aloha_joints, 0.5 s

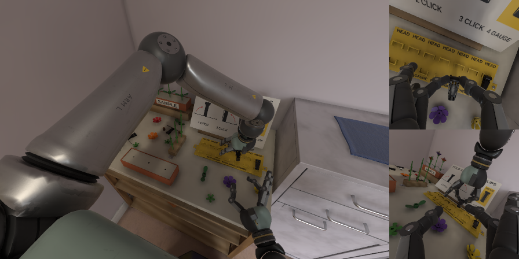R joints 34 44 -111 126 69 -11 82, 432 -26 892, 84 54 2, 46 -75 48, 42, tips 0 -31 145, 23 100 132, 0 29 146, -23 100 132. L joints 109 2 -126 89 -58 1 -78, 606 17 864, 32 6 -95, 27 -96 3, 15, tips 0 19 144, 23 -77 145, 0 -14 146, -23 -77 146. Torso joints 686. Base. Head 23 44. Camera 130 31 1416, 66 28 -70, 39 -92 0
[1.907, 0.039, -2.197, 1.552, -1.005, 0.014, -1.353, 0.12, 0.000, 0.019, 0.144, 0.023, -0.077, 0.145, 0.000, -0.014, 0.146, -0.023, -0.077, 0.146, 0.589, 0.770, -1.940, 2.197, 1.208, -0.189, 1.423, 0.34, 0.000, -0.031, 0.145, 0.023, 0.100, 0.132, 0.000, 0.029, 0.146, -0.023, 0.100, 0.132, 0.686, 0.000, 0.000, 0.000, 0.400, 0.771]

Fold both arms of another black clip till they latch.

[1.866, -0.072, -2.250, 1.374, -1.005, 0.092, -1.517, 0.00, 0.000, 0.007, 0.140, 0.023, -0.075, 0.146, 0.000, 0.004, 0.138, -0.023, -0.075, 0.147, 0.589, 0.770, -1.940, 2.197, 1.208, -0.189, 1.423, 0.34, 0.000, -0.031, 0.145, 0.023, 0.102, 0.129, 0.000, 0.029, 0.146, -0.023, 0.102, 0.129, 0.686, 0.000, 0.000, 0.000, 0.400, 0.771]
